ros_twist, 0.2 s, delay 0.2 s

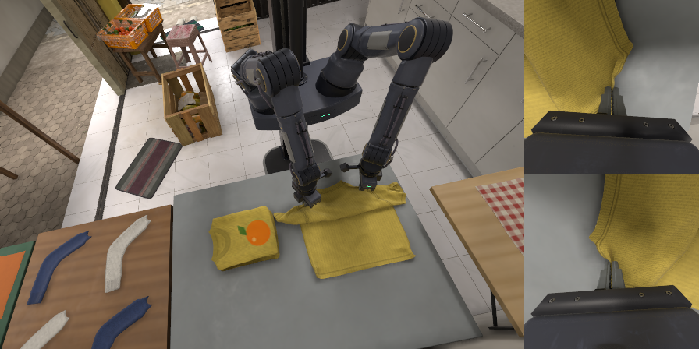R 480 -113 14, 0 1 -100, 93 38 0, 2. L 473 113 14, 0 -1 -100, -94 34 -1, 2. Base. Camera 866 -241 911, -53 -1 -85, 20 97 -14

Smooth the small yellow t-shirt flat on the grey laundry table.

right_twist: {linear: {x: -0.013, y: 0.002, z: 0.108}, angular: {x: 0.00, y: -0.11, z: 0.00}}
right_gripper: {position: 0.000}
left_twist: {linear: {x: -0.008, y: 0.003, z: 0.112}, angular: {x: 0.00, y: -0.12, z: 0.00}}
left_gripper: {position: 0.000}
cmd_vel: {linear: {x: 0.000, y: 0.000}, angular: {z: 0.00}}
